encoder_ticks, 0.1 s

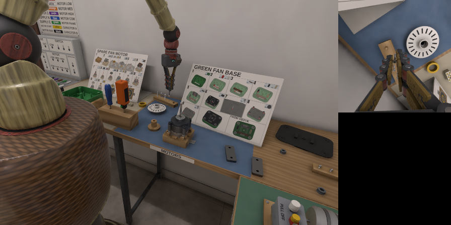R joints 17 30 31 75 0 43 -66, 657 -186 129, 0 0 -100, -76 65 -1, 8. Torso joints 287. Base. Camera -242 -489 484, 83 28 -48, 33 -94 3
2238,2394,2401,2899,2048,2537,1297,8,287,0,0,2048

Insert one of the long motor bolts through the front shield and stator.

2272,2317,2428,2979,2055,2512,1365,5,287,0,0,2048
